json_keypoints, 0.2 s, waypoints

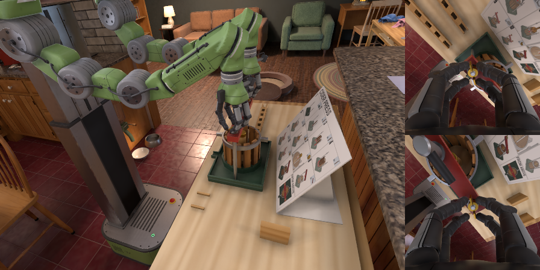R 634 -77 275, 0 0 -100, 86 -52 0, 12, tips 19 -14 146, 18 14 146, -18 14 147, -18 -14 146. L 636 145 275, 0 -1 -100, 76 -65 0, 11, tips 19 14 147, 18 -13 146, -18 -14 147, -18 15 147. Base. Camera 787 -650 668, -34 74 -58, 93 35 -11
{"right": {"points": [634.6, -76.9, 394.8, 620.6, -68.9, 274.8, 648.0, -85.3, 274.8], "thumb": [18.9, -14.4, 146.4], "index": [18.4, 13.6, 146.2], "middle": [-18.4, 14.2, 146.8], "ring": [-18.4, -13.8, 146.4]}, "left": {"points": [635.8, 145.6, 395.0, 647.5, 135.0, 275.0, 624.0, 155.1, 274.9], "thumb": [18.5, 13.7, 146.6], "index": [18.4, -13.2, 146.5], "middle": [-18.4, -13.6, 146.7], "ring": [-18.4, 14.7, 146.8]}, "base": [0.0, 0.0, 0.000]}

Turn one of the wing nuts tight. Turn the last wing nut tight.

{"right": {"points": [634.4, -77.4, 411.5, 619.4, -71.8, 291.5, 649.5, -82.5, 291.5], "thumb": [18.8, -13.5, 146.0], "index": [18.4, 13.7, 146.1], "middle": [-18.4, 11.1, 146.0], "ring": [-18.4, -13.8, 146.3]}, "left": {"points": [635.2, 145.6, 412.0, 648.3, 137.6, 292.0, 622.3, 152.3, 291.9], "index": [18.4, -12.0, 145.9], "ring": [-18.4, 12.1, 146.3]}, "base": [-0.1, 0.0, 0.000]}
